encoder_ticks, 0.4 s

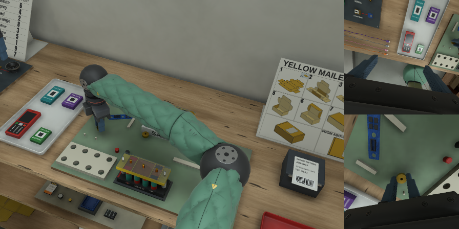R joints 96 9 -95 80 -84 87 -69, 823 165 846, 0 0 -100, -65 -76 0, 23. L joints 104 61 -75 94 99 -116 35, 748 477 1112, 0 0 -100, 0 -100 0, 110. Torso joints 480. Camera 122 -286 1689, 70 19 -69, 33 -94 7
3144,2156,965,2957,1096,3036,1259,23,3227,2747,1190,3117,3171,733,2449,110,480

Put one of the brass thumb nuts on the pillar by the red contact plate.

3194,2173,989,2976,1138,3076,1263,0,3227,2748,1190,3117,3171,733,2449,110,480
